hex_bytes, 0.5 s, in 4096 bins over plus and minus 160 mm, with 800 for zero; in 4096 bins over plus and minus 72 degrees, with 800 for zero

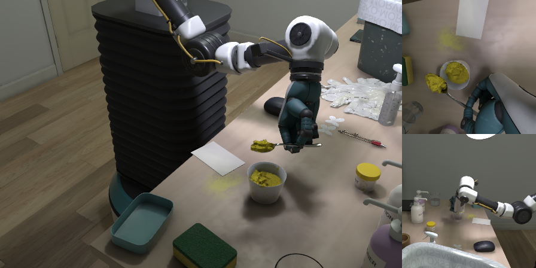R 189 438 581, 9 38 -92, -22 91 35, 0, tips 18 38 106, 19 50 107, 6 45 63, -10 43 56, -22 42 51. Camera 546, 0 57 82, 100 0 0

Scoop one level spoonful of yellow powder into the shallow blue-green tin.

B726C39207C992389EFF2800800800800800800800800800800800800800800800
